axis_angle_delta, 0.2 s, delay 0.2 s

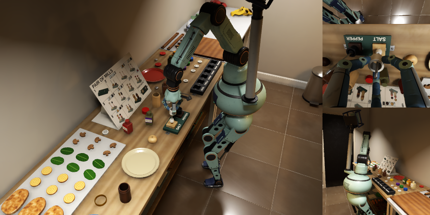R 347 322 131, -1 -9 -100, 79 60 -7, 31, tips 0 -23 146, 20 12 147, -22 13 146. Base. Camera 344 1495 1088, 5 -78 -63, -100 -5 -1

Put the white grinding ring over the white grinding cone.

position: 0.1 -0.1 -3.2; rotation: 0.85 -0.49 0.19 0.4; gripper: 1.7; thumb: 0.0 1.1 -0.5; index: -1.3 -1.0 -0.7; middle: 1.3 -0.7 -0.6
base: 0.0 0.0 0.0
